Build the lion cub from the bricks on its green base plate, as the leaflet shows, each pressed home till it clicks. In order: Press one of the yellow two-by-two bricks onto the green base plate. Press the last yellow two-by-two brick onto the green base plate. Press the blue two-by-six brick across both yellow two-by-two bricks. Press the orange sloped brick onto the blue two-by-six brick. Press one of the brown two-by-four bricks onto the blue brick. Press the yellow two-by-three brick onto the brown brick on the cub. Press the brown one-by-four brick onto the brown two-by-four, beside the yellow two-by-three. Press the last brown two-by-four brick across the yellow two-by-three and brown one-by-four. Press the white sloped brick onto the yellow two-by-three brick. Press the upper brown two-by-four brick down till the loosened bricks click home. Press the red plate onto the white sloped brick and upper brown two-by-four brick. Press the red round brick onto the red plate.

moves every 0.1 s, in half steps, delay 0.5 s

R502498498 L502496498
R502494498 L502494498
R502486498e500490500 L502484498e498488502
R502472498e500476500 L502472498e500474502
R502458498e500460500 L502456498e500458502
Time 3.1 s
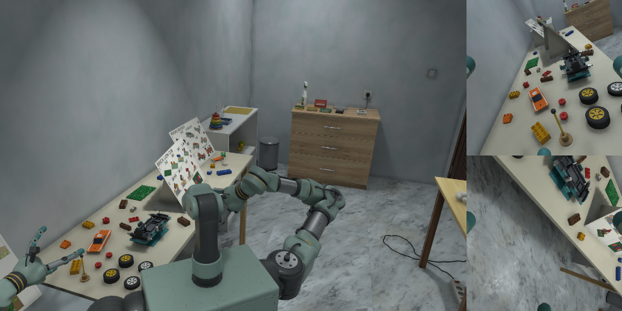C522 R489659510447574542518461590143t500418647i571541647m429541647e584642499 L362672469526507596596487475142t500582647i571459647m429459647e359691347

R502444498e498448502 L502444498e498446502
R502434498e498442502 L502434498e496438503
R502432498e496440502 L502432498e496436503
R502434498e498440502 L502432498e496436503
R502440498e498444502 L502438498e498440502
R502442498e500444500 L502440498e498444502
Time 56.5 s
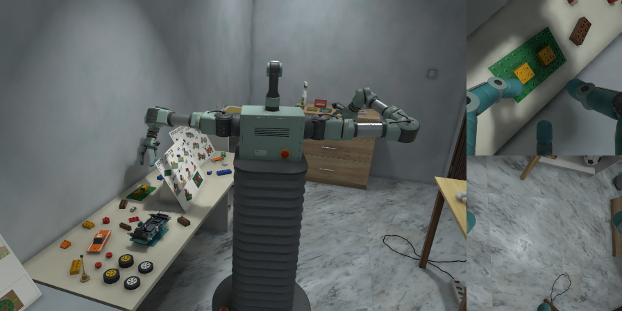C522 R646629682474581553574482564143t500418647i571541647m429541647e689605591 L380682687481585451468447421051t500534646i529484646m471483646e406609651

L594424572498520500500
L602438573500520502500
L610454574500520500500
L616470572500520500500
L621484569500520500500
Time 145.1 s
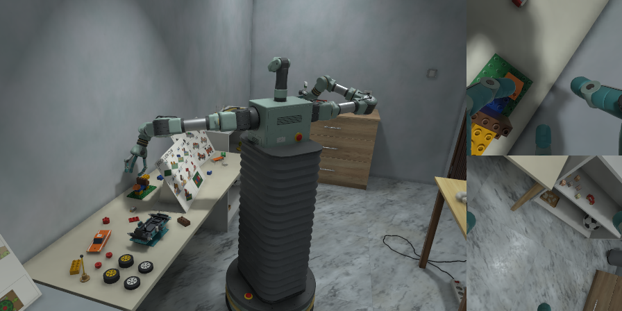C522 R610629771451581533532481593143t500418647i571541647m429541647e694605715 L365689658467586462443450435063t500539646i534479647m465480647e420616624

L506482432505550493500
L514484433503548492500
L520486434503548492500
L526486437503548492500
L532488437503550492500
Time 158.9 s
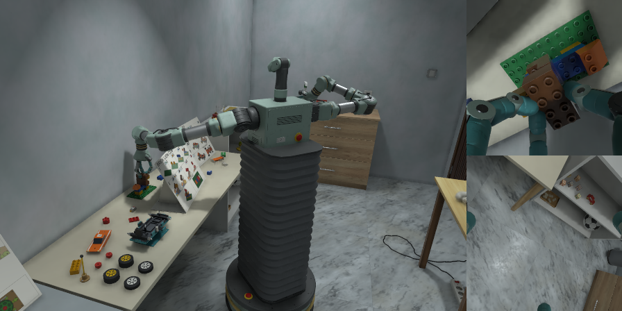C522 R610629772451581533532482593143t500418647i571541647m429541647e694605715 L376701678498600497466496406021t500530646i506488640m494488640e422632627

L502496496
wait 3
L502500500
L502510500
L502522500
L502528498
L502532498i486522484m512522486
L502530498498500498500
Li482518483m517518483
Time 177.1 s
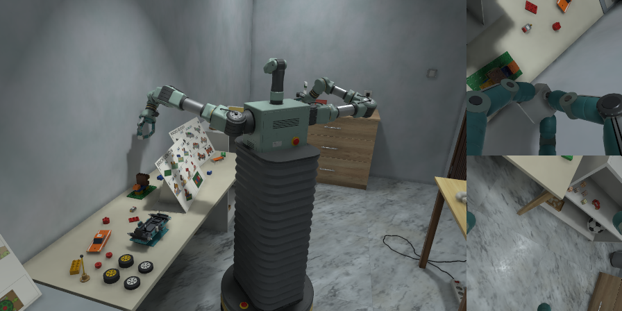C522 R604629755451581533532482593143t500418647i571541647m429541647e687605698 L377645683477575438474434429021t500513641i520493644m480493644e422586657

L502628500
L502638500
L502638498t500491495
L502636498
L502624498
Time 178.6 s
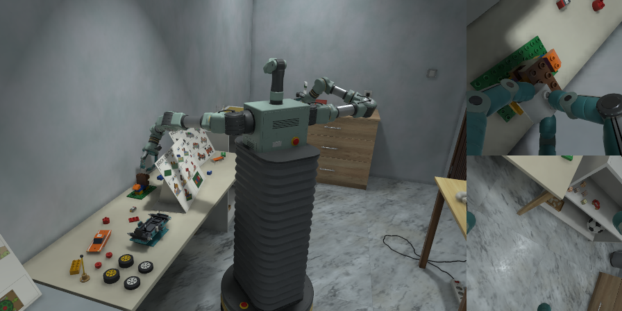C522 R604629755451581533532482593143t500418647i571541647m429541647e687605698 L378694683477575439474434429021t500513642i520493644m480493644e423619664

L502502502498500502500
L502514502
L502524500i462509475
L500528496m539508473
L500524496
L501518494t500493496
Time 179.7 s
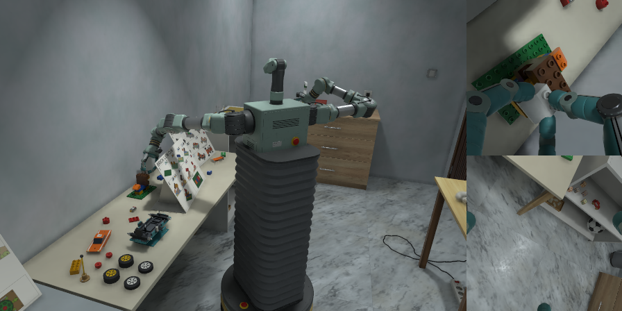C522 R604629755451581533532482593143t500418647i571541647m429541647e687605698 L378699684476575438474433430022t500513642i520492644m480493644e425624666

Li461509474
Lm539509473
Li461508474
hold
L500506496t500493496m540509472
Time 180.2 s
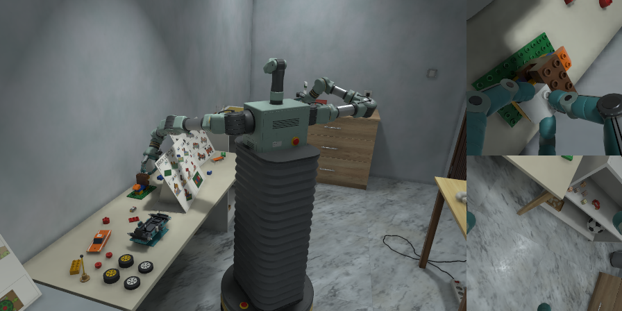C522 R604629755451581533532482593143t500418647i571541647m429541647e687605698 L378701683476575438474433430022t500514642i520492644m480493644e425625666

L500518496
L500528496i462508475
L500530496
L500526496i461507475m539508473
Lt500482489i466514477m534514477
L499524492
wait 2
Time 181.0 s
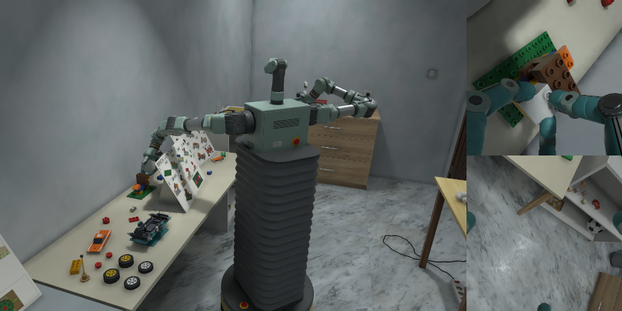C522 R604629755451581533532482593143t500418647i571541647m429541647e687605698 L378702684476575438475433430022t500515641i521494643m480494644e427627668

hold
L498496496t500489495i480507490m520507490
L499492492t500499500i498501500m502501500
L499492492t500502500i501500500m499499500
Lt500503500i502499499m498499499
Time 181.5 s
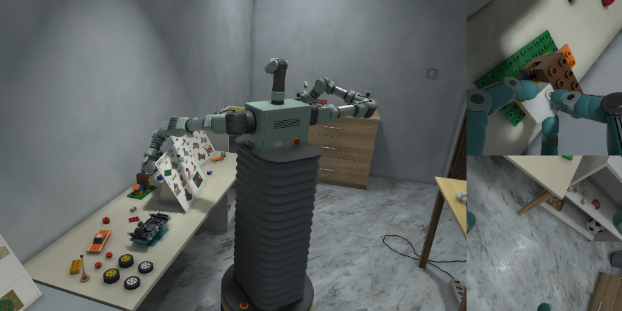C522 R604629755451581533532482593143t500418647i571541647m429541647e687605698 L378702684476574437475433430022t500516641i521496643m480496643e428628669

Lt500504500i502499499m498499499
Lt500507502i504495501m496495501
Lt500510503i504492502m494492502
Lt500509504i504492503m496491503
Lt500507503i503493502
Lt500506502i503495501m498495501
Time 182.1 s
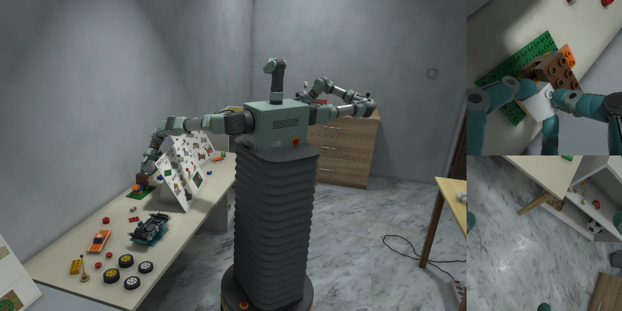C522 R603629755451581533532482593143t500418647i571541647m429541647e687605698 L377702684476575438474433430029t500519641i523495643m477495644e426626667

L502490496
L501480494t500501500i500499500m500499500
L499460488
L492446479t500500501i499500500
L485454454t500497500i495502499m505503499
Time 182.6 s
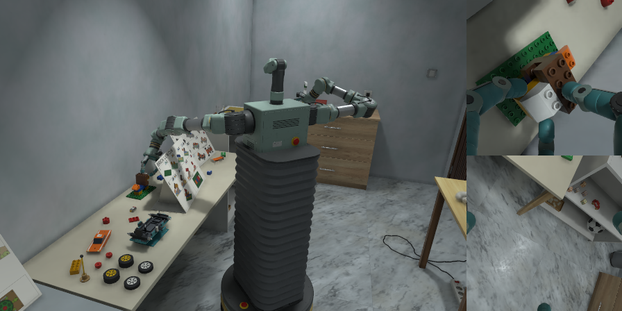C522 R604629755451581533532482593143t500418647i571541647m429541647e687605698 L378702684476575438474433430046t500531646i528486646m472486647e426626667

L479474437t500498500i497501500m503501500
L481494441t500493498i493504498m508504498
Lt500484494i481511492m519511491
Lt500497499i497502499m504502499
Lt500504502i505497502m495497502
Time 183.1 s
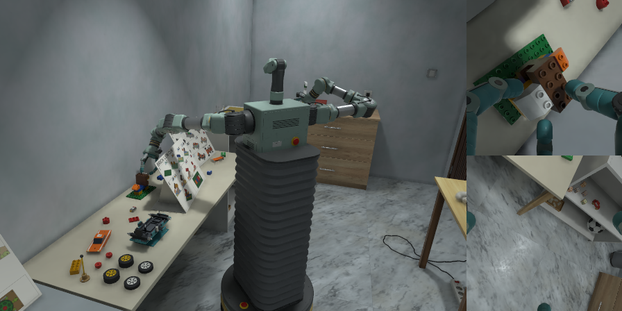C522 R604629755451581533532482593143t500418647i571541647m429541647e687605698 L377696682476575438474433430049t500533647i528484646m472484647e422619662

L502498498i510494505m489494505
hold
hold
hold
hold
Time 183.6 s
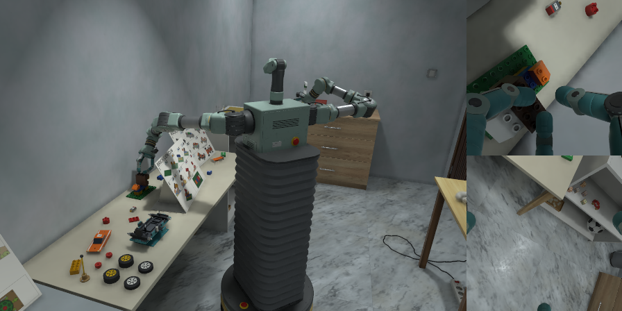C522 R603629755451581533532481593143t500418647i571541647m429541647e687605698 L374694674476575438474434430024t500522644i516491643m484491643e419618656

hold
hold
hold
L502498500
hold
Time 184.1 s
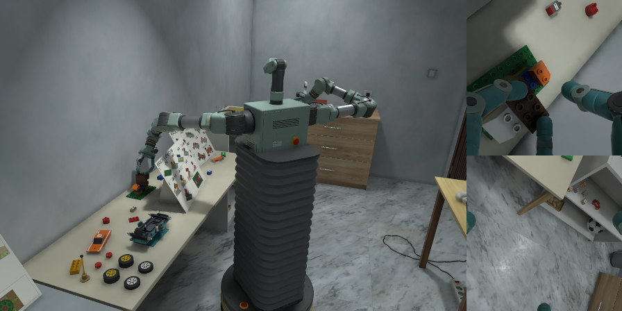C522 R604629755451581533532482593143t500418647i571541647m429541647e687605698 L374694674476575438474433430041t500529646i525486647m475486646e419618656

hold
L502498498
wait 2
L500500496
L498500496500500502500
L499502494
L498502496
hold
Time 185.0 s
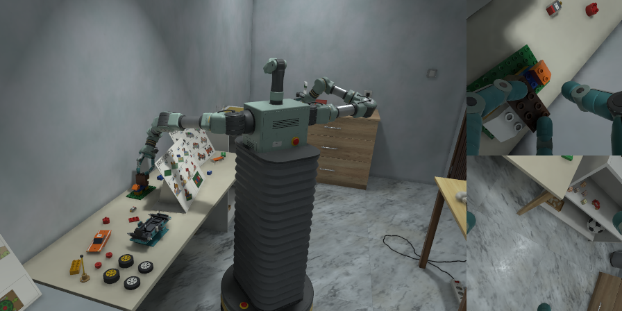C522 R604629755451581533532482593143t500418647i571541647m429541647e687605698 L375694674476575438474433430041t500529646i525486647m475486646e419618656

hold
hold
L500506498
L502516500
L502526502i501498500m500499500
L502528502i501496501
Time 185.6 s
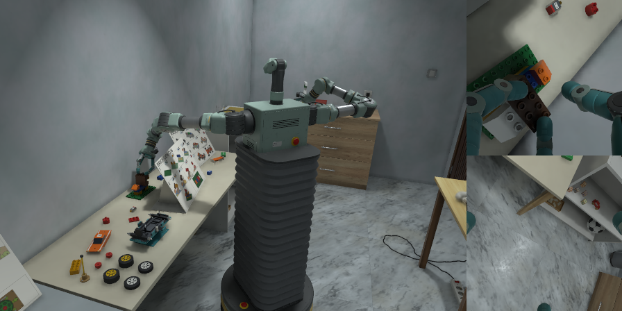C522 R604629755451581533532482593143t500418647i571541647m429541647e687605698 L374695674476574438475433430041t500529646i525487646m475486646e419618656

L502524502
Li503491503m499493502
L500518498i503488503m499490503
L500518498i503486504m498488503
L500518496i503483504m498486504
Li503481505m497484504
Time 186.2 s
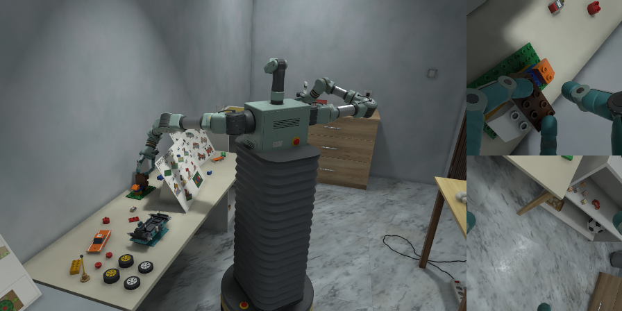C522 R604629755451581533532482593143t500418647i571541647m429541647e687605698 L375697675475574438476433430037t500529646i525495644m475494644e420621658

Li504480505m497482504
Li504478505m497481504
L500520496i504477505m496480504
Li505475505m496478504
Li505474505m496477504
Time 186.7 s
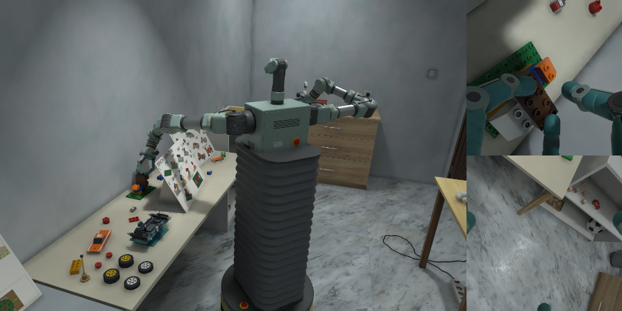C522 R604629755451581533532482593143t500418647i571541647m429541647e687605698 L375697676475574438476433430036t500529646i525497644m475496644e421621659

L500526496i505472504m495476504
L500530496i506471504m495475504
Li506470504m495474503
Li506469504m494473503
Li506467504m494471503
Li507466504m494470503
Li507464503m494469503
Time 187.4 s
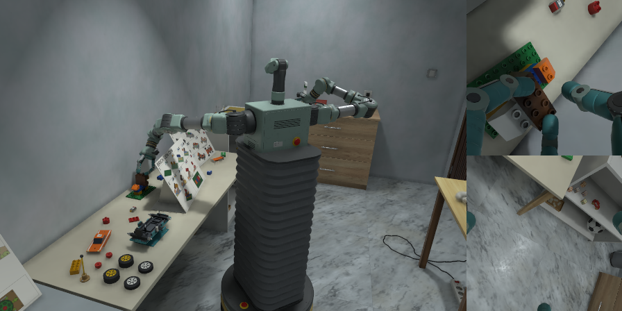C522 R604629755451581533532482593143t500418647i571541647m429541647e687605699 L375697675475574438476433430037t500529646i525495645m476494645e421621659

Li507463503m493468503
L502530498i507462503m493467503
L502532498i507461502m493466502
Li508461502m493465502
Li508460501m493465501
Li508459501m493464501
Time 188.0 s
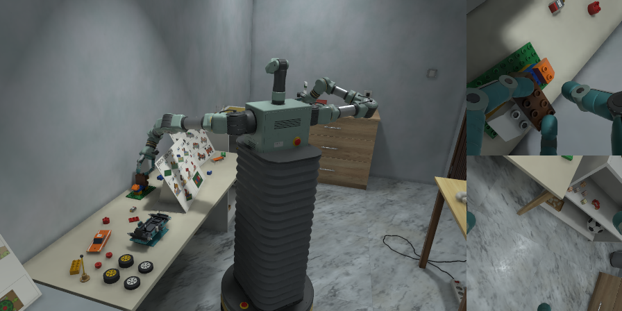C522 R605629754451581533532482593143t500418647i571541647m429541647e687605699 L374696675475574438476433430038t500529646i525493645m475492646e421621659

Li508458501m493463501
L502534500i507458501m493463501
L502532498i507457500m493462500
L502532496i507456500m493462500
L500530496m493462500
Li508457500
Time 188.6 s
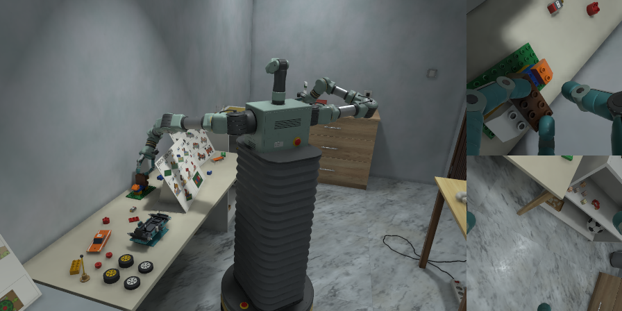C522 R605629754451581533532481593143t500418647i571541647m429541647e687605699 L374696674475574438477433430039t500529646i525490646m476489646e421621659

L502532498
L502534500
Lm493466499
Lm493467499
hold
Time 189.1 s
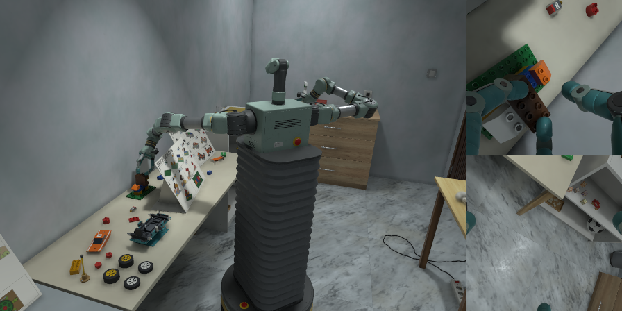C522 R605629754451581533532481593143t500418647i571541647m429541647e687605699 L374695674475574438477433429042t500529646i525486646m475484647e420620658

Lm493468499
Li509461499m493469499
L502532502
L503514504m493470500
L505496507
L505490509i510463500m494472500
L503492504i508466498m496475499
L500490496i506476498m500485498
L502478496i504481498m501491499
